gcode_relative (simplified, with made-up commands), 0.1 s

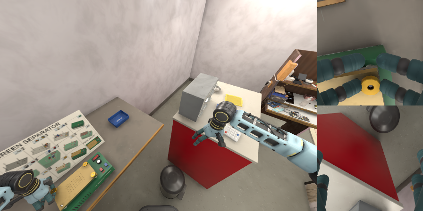R 418 -257 255, 0 0 -100, 0 100 0, 112, tips 19 -66 131, 19 66 131, -19 66 131, -19 -66 131. L 213 535 95, -6 7 -100, 74 67 0, 11, tips 19 14 107, 19 -13 106, -19 -17 109, -19 18 109. Base. Head 0 43. Camera 135 0 776, 73 0 -68, 0 -100 0

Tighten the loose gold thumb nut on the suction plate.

T2 G91 G1 X0.0 Y0.0 Z0.0 A0.0 B0.0 C0.0 S10.4
